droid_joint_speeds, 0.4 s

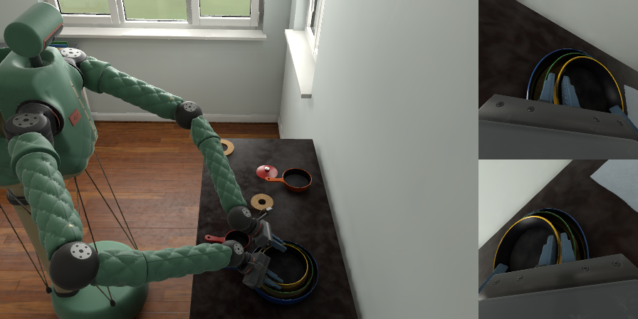R joints 83 65 -111 94 -160 38 107, 902 -566 65, 78 -18 -60, -40 -88 -25, 12. L joints 77 -15 -106 53 -151 54 104, 939 -409 64, 78 -17 -60, -2 -97 25, 16. Torso joints 829. Camera 709 -1316 1267, 5 76 -65, 100 -5 2

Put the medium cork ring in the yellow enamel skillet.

[0.02, 0.01, 0.00, 0.01, 0.03, 0.01, -0.03, 0.85, 0.02, 0.03, 0.01, 0.05, 0.01, 0.02, 0.00, 0.85, 0.000]
